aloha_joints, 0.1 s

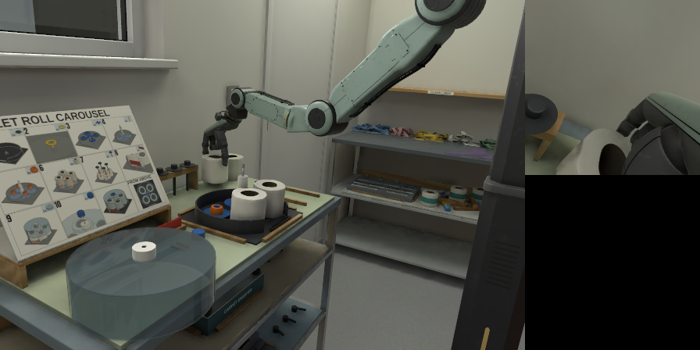R joints 10 39 61 -1 -63 2, 825 -111 988, 0 0 -100, 98 -20 0, 62, tips 19 1 149, 20 112 150, 8 53 82, -14 49 73. Torso joints 773. Base. Camera -119 988 1342, 53 -80 -27, -82 -56 5
[0.169, 0.684, 1.060, -0.023, -1.097, 0.040, 0.54, 0.019, 0.001, 0.149, 0.020, 0.112, 0.150, 0.008, 0.053, 0.082, -0.014, 0.049, 0.073, 0.773, 0.000, 0.000, 0.000]

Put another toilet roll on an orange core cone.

[0.144, 0.656, 1.240, -0.053, -1.252, 0.086, 0.41, 0.020, 0.008, 0.150, 0.020, 0.105, 0.151, 0.008, 0.053, 0.080, -0.014, 0.050, 0.071, 0.773, 0.000, 0.000, 0.000]
